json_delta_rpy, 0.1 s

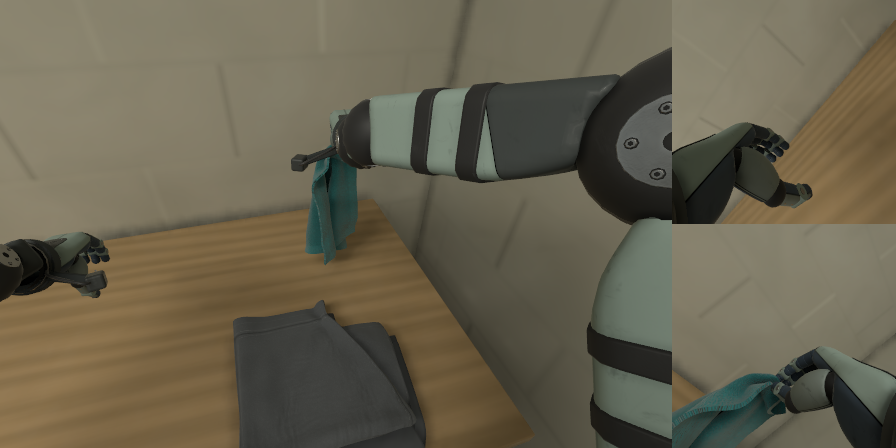R 666 -193 357, 55 -12 -82, 81 -16 57, 0, tips 15 40 101, 17 52 106, 4 51 105, -11 45 102. L 585 233 235, 27 -1 -96, -96 2 -27, 50, tips 12 -8 104, 17 -71 105, 3 -71 105, -10 -72 103. Base. Head -17 37. Camera 137 -25 606, 76 -23 -61, -29 -96 0

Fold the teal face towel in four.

{}
